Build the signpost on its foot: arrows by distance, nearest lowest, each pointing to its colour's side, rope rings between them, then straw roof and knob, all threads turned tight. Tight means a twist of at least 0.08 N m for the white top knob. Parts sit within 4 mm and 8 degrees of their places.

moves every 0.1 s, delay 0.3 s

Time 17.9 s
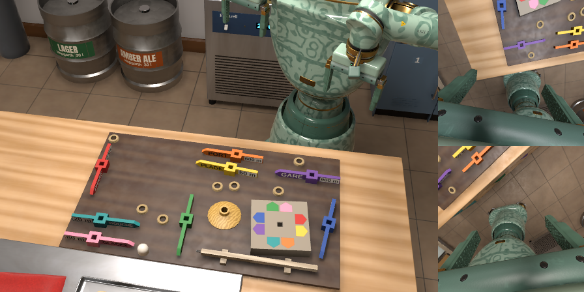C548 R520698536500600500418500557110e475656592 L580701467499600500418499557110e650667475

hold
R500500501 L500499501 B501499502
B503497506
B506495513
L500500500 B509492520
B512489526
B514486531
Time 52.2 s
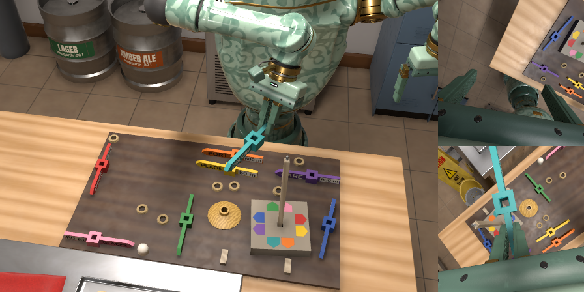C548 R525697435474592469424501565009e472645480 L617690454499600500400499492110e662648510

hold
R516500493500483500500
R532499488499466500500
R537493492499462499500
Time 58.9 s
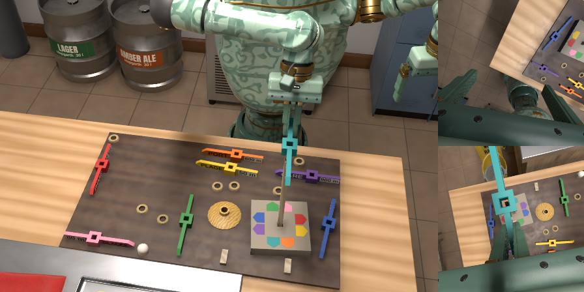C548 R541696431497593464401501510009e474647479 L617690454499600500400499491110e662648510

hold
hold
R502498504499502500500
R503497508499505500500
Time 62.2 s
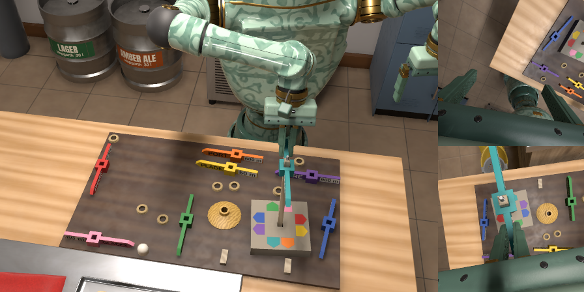C548 R541716431497594465400499506009e473657473 L617690454499600499400499492110e662648510

R501540502
R501540502
R501540502
R501540502
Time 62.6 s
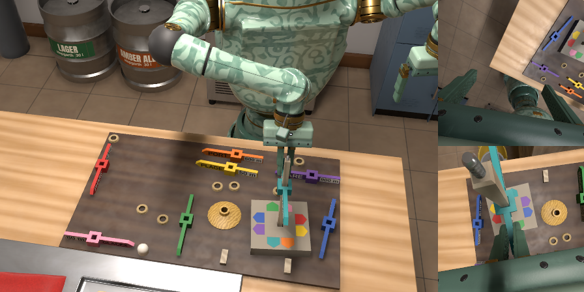C548 R541732431497594465400500506009e473664470 L617690454499600499400499491110e662648510

R501540502
R501540502
R501537502e504528496
R500530502e502522498
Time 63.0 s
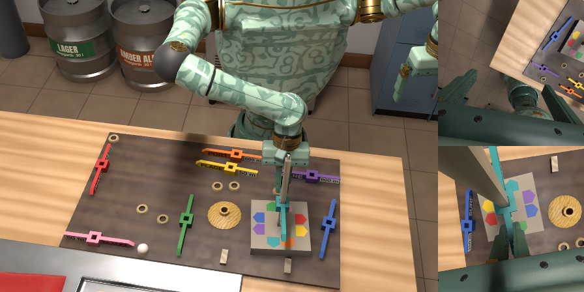C548 R542752432497594465400500506009e476676467 L617690454499600499400499491110e662648510

R500521501
R500513501
R500508501
R500503501
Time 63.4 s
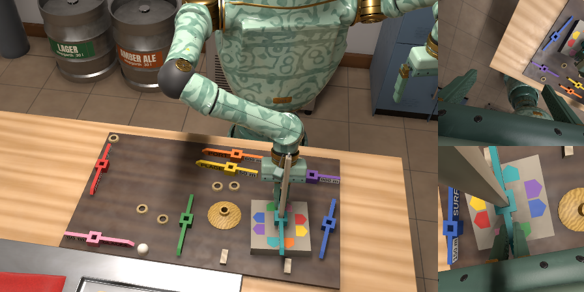C548 R542765432498594465400500506009e477684466 L617690454499600500400499491110e662648510

R500500501500500500515
hold
hold
hold
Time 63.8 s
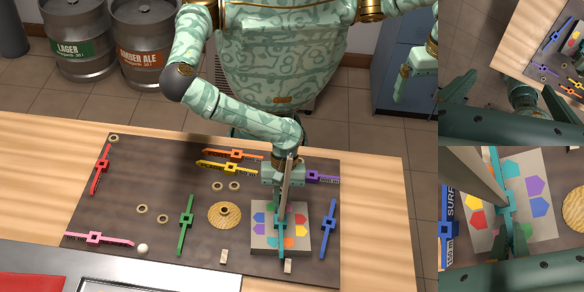C548 R542768433498594465400500506009e478687466 L617690454499600500400499492110e662648510

hold
hold
R500495503
R500488507
R500480513498500500500
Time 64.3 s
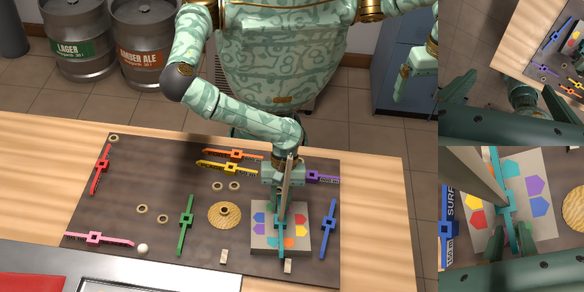C548 R542768433498594465400500506024e478687466 L617690454499600500400499491110e662648510

R501476518497501500528
R501484520493505501500
R501496520488508502500
R501506521483510502500
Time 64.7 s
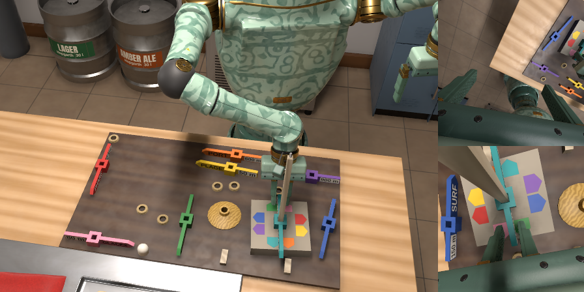C548 R542763436498593464400500506024e477683466 L617690454499600500400499491110e662648510

R502510522481512503500
R502510520482511503500
R501508516485509503500e546498503
R500505511490506503500e537494505
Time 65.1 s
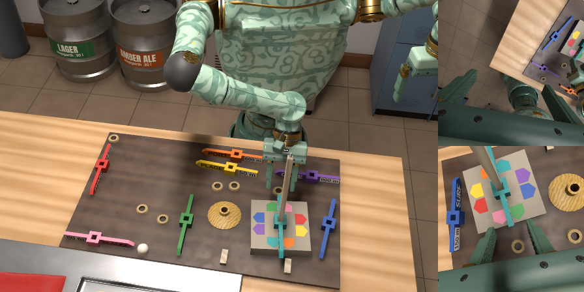C548 R543761444491586450401500517052e483679466 L617690454499600500400499491110e662648510

R500503507494503502500e526495505
hold
R500500502500501500500
hold
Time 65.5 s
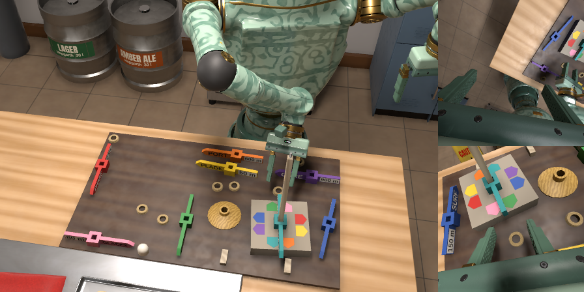C548 R543764451480572434405501530052e501679466 L617690454499600500400499491110e662648510

hold
R499506500
R499513500
R500520501
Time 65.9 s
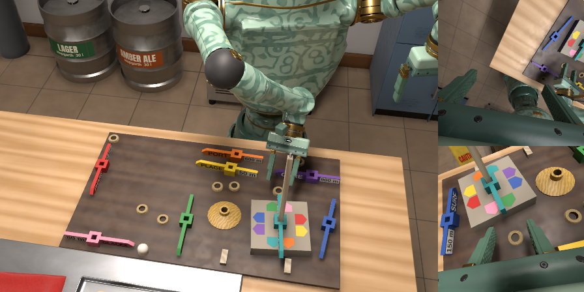C548 R543765452478571433405501531052e504678467 L617690454499600500400499492110e662648510

R500523501501501500500
R500519501
R500512501500500500500
R500505501
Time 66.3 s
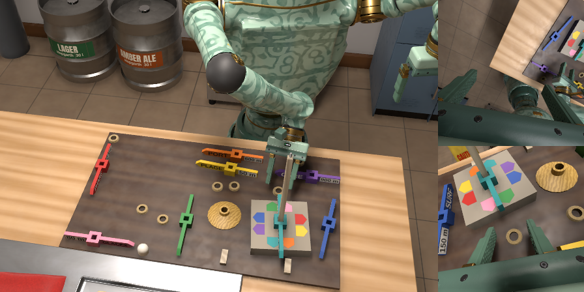C548 R543770452478571433405501531052e506682467 L617690454499600500400499491110e662648510

hold
hold
R499500500500500500471
hold
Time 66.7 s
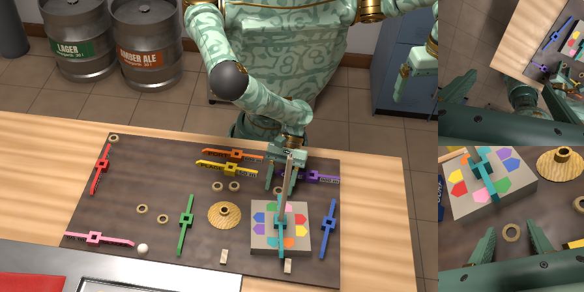C548 R543776452478571433405500532052e507687467 L617690454499600500400499491110e662648510

hold
hold
hold
R500499501500500500493
R500496500
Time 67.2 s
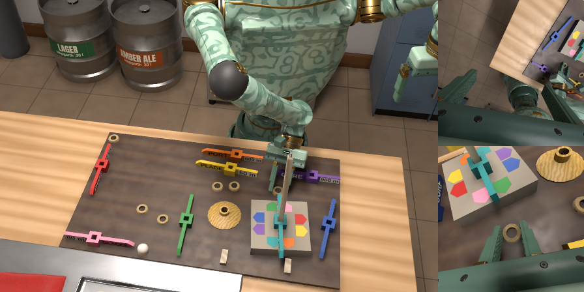C548 R543776452478571433405500532030e507687467 L617690454499600500400499491110e662648510

R500490500
R500479499
R500466498
R500455495500501500500e486468501
R499448490500503500500
